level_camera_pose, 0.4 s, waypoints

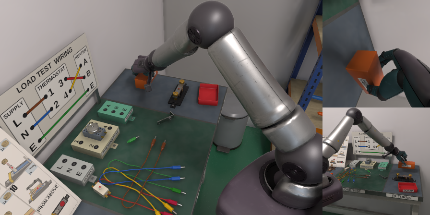R -90 611 901, 23 75 62, -94 -1 35, 48, tips 15 21 124, 24 84 125, 7 84 125, -10 43 56, -22 42 51. Camera 696, -3 67 74, 100 4 0
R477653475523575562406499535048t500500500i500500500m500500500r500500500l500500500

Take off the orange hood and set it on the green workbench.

R477662475522575562406499535034t505549477i498472495m499472492
